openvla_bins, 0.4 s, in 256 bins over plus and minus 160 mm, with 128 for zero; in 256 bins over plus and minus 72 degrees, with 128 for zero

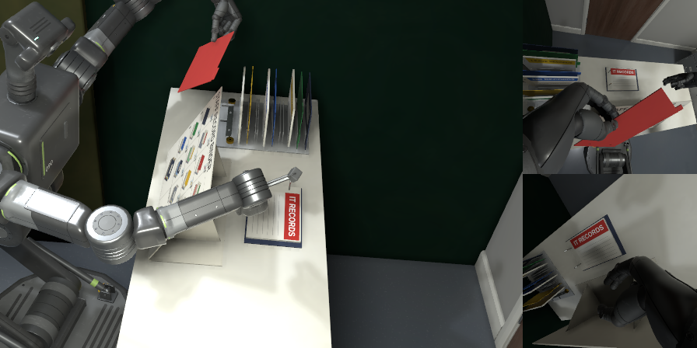R -30 23 1665, -25 -46 85, 23 83 51, 35, tips 15 22 124, 24 72 126, 7 72 126, -10 40 66, -21 39 59. L -118 -359 1813, -40 90 -18, -78 -44 -44, 0, tips 15 -42 124, 24 -54 125, 7 -54 125, -10 -43 56, -22 -42 51. Base. Camera 1383, 9 -73 -68

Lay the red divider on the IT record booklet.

92 62 87 132 117 99 94 128 128 128 128 128 128 128 128 128 128 128 128 128 128 128 84 185 110 128 97 156 0 128 128 128 128 128 128 128 128 128 128 128 128 128 128 128 128 128 128
